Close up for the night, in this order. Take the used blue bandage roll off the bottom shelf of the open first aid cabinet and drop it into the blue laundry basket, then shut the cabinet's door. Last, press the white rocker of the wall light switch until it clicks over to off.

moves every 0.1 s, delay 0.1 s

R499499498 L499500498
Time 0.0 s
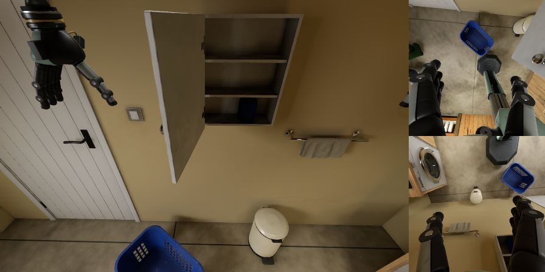C535 R619532320500600500400500502126t500425645i523574647m500574647r477574647e572476259 L427543348500600499600500498126t500576645i523426647m500426647r477426647e450482275

R504499503498500496500
R512499510496499490500e490506521
R521502522492497483500e482513536
R527505534489496478500e479523552 L499500500
R530506542487495475500
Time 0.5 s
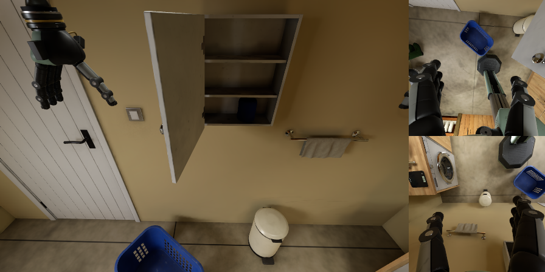C535 R626533327518598492402518498126t500425645i523574647m500574647r477574647e568479267 L426543348500600499600500498126t500576645i523426647m500426647r477426647e450482276

R530507544486494473500
R530509543486494473500
R527509540487493474500
R525510539487492474500e493557548
R522511539487492474500e497560542
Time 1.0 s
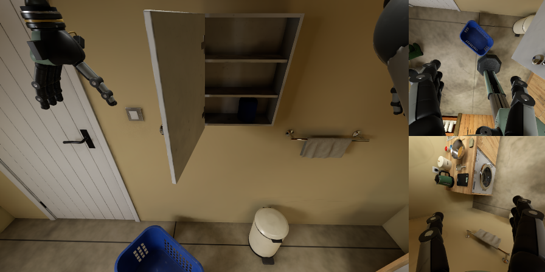C535 R643537350562574474422558478126t500425645i523574647m500574647r477574647e560501296 L427543347500600499600500498126t500576645i523426647m500426647r477426647e450481274

R519514539488491474500e497562536
R516516541487489473500
R513518541487488473500
R510519539488488474500
R506520537489487475500
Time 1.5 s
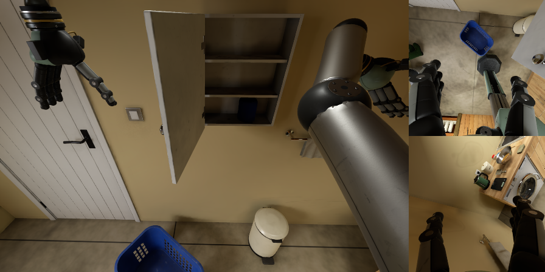C535 R653545372592530475462579451126t500425645i523574647m500574647r477574647e557533314 L427543347500600499600500498126t500576645i523426647m500426647r477426647e450481274

R502520535489486476500
R498522533489485476500
R493523532489484476500
R486524531489483477500
R479524529490482479500
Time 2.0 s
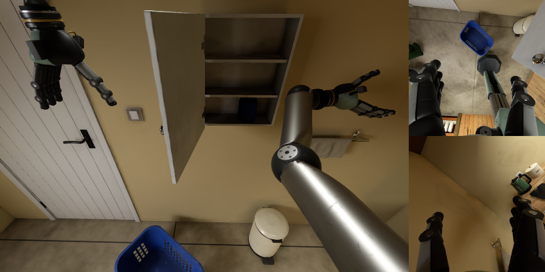C535 R652556393599484500512572432126t500425645i523574647m500574647r477574647e554569317 L427543347500600499600500498126t500576645i523426647m500426647r477426647e450481274

R469525525489480481500
R460524521489478483500
R450525517489476485500
R444524511488476487500e496559460
R440523507487476489500
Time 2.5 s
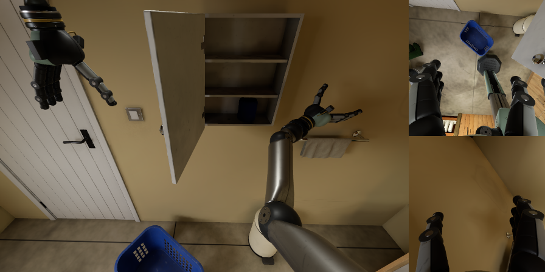C535 R631569406581459543559547434126t500425645i523574647m500574647r477574647e550606303 L427543347500600499600500498126t500576645i523426647m500426647r477426647e450481274

R438522504487477491500
R437521502487478493500
R439519501487478494500
R439518500486479495500e507524470
R437518499485479495500e512520474
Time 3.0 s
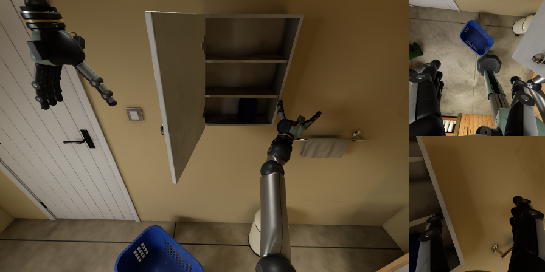C535 R597581410548465580587523457126t500425645i523574647m500574647r477574647e546628281 L427543348500600499600500498126t500576645i523426647m500426647r477426647e450481274

R438518498484479495500e507514479
R439517498484480495500e502509485
R445516499484482495500
R454515500485484495500
R466513501488487495500
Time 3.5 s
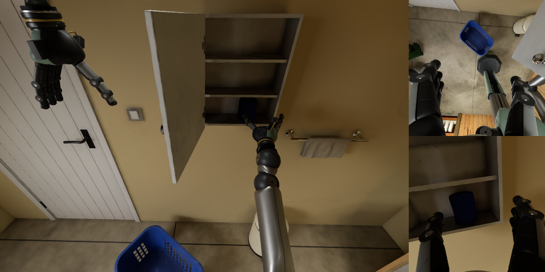C535 R563591410513489599599506487126t500425645i523574647m500574647r477574647e549635271 L427543348500600499600500498126t500576645i523426647m500426647r477426647e450482275

R482509502491492496500
R492504501495495498500
hold
hold
R501499499500500500500
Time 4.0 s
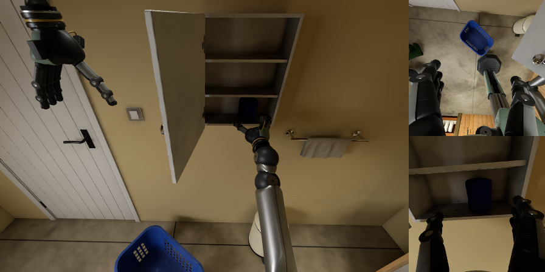C535 R555595411502500600600500498126t500425645i523574647m500574647r477574647e550635271 L427543348500600499600500498126t500576645i523426647m500426647r477426647e450481274

R500499499
R502497508
R505495523
R508495538
R508496546
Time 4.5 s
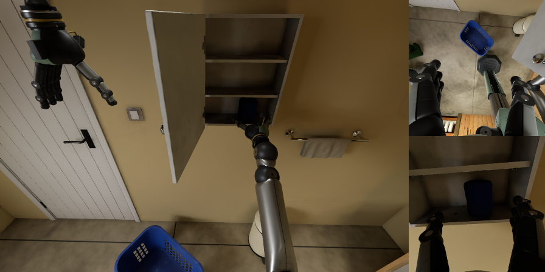C535 R556594416502500600600500498126t500425645i523574647m500574647r477574647e551633276 L427543348500600499600500498126t500576645i523426647m500426647r477426647e450482275

R506497547
R504498545
R502498536
R501498525
R501499513
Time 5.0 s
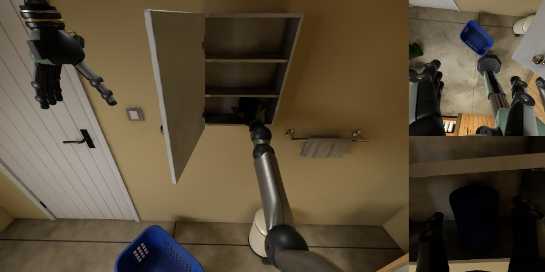C535 R558593441502500600600500498126t500425645i523574647m500574647r477574647e554618294 L427543347500600499600500498126t500576645i523426647m500426647r477426647e450481274

hold
hold
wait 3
R501498498
hold
hold
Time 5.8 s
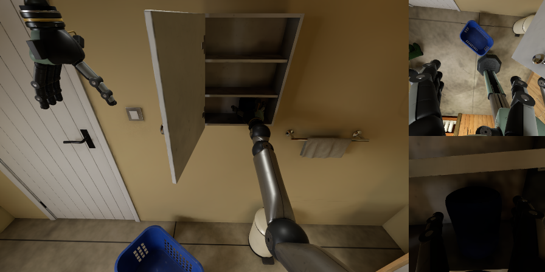C535 R558593444502500600600500498126t500425645i523574647m500574647r477574647e555615297 L427543347500600499600500498126t500576645i523426647m500426647r477426647e450481274

R500498498
Rt500504500i500496500m500496500r500496500
Rt500507500i500493500m500493500r500493500
Rt500510500i500490500m500490500r500490500
Rt500510500i500490500m500490500r500490500
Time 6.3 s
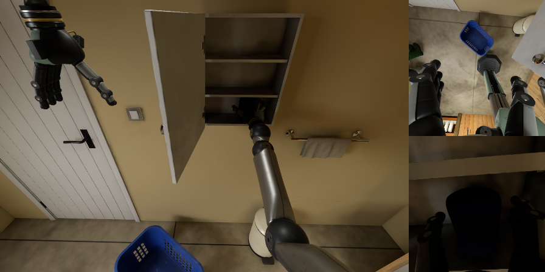C535 R558593444502500600600500498121t500430645i523568647m500568647r477568647e555615297 L427543347500600499600500498126t500576645i523426647m500426647r477426647e450481274

Rt500509500i500490500m500490500r500490500
Rt500507500i500489500m500489500r500489500
Rt500506500i500489500m500489500r500489500
Rt500506499i500489499m500489499r500489499
Rt500507499i500491499m500491499r500491499
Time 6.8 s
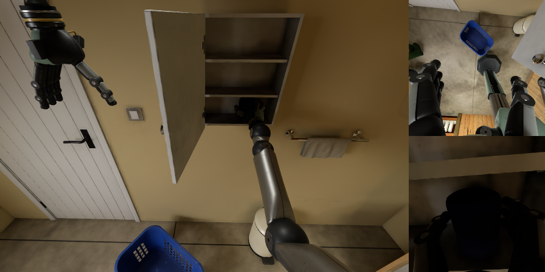C535 R558593444502500600600500498094t500441646i523552647m500552647r477552647e555615297 L427543347500600499600500498126t500576645i523426647m500426647r477426647e450481274

Rt500508499i500496500m500496500r500496500
Rt500509499i500497500m500497500r500497500
Rt500502500
Rt500505501i500494500m500493500r500494500
Rt500512501i500489500m500489500r500489500
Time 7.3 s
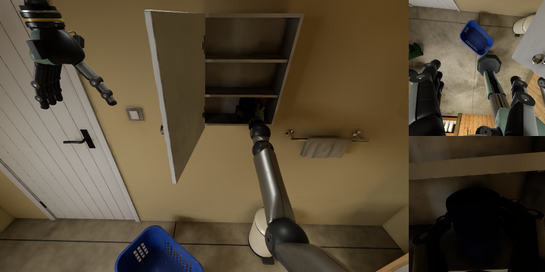C535 R558593444502500600600500498081t500448645i523546646m500546646r477546646e555615297 L427543347500600499600500498126t500576645i523426647m500426647r477426647e450481274

Rt500518500i500487500m500487500r500487500
Rt500518499i500488499m500488499r500488499
R500496497t500514499
R500491496t500508499r500493499
R500490488t500506499i500494500m500493500r500494500e502504496
